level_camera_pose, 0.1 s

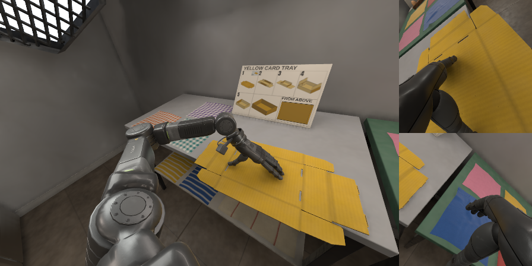R 461 280 28, -1 100 -1, 57 1 82, 96, tips 15 -12 123, 21 106 124, 4 106 125, -13 107 122, -28 104 102. L 142 444 333, -1 100 0, -90 0 43, 96, tips 15 37 107, 26 -141 101, -1 -147 108, -17 -141 102, -30 -124 85. Base. Head 55 30. Camera 1281, -8 58 81, 99 13 0
R615570257499600499557501582096t500500500i500500500m500500500r500500500l500500500 L536611333499600500410500543096t500500500i500500500m500500500r500500500l500500500 B500500500 E500500

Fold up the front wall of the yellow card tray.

L536612333497600500410497544096m502512510 B498500503
